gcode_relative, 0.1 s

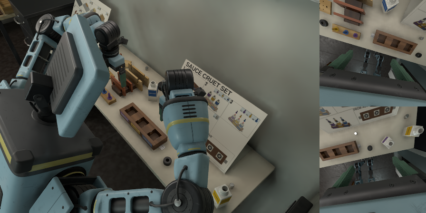R 439 -244 257, 0 0 -100, 0 -100 0, 110. L 433 129 237, 0 0 -100, 8 -100 0, 110. Base. Camera 82 -591 897, 44 52 -73, 77 -63 1

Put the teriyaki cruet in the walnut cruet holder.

T1 G91 G1 X-2.5 Y-16.1 Z-12.0
T2 G91 G1 X20.2 Y-1.4 Z-6.6 A0.0 B0.1 C4.1 S70.0
